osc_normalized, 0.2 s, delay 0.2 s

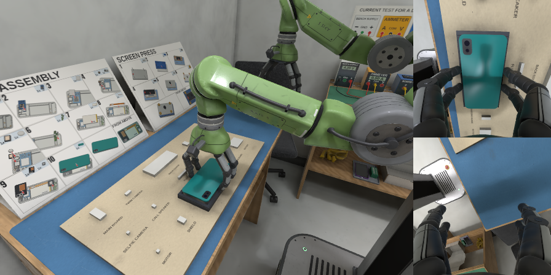R 418 -200 982, 0 2 -100, 93 -37 0, 126, tips 18 -74 147, 18 74 147, -18 74 147, -18 -74 147. L 466 241 859, 0 2 -100, 100 0 0, 74, tips 18 45 146, 18 -45 147, -18 -45 147, -18 45 147. Base. Camera 265 616 1239, 42 -74 -53, -87 -49 0

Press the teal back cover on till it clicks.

[0.000, 0.000, 0.000, 0.000, 0.000, 0.000, -1.00, 0.000, 0.000, 0.000, 0.000, 0.000, 0.000, 0.000, 0.000, 0.000, 0.000, 0.000, 0.000, 0.000, 0.000, 0.000, 0.000, 0.000, 0.000, -0.27, 0.000, 0.000, 0.000, 0.000, -0.012, 0.002, 0.000, -0.015, 0.001, 0.000, 0.008, 0.000, 0.000, 0.000, 0.000]
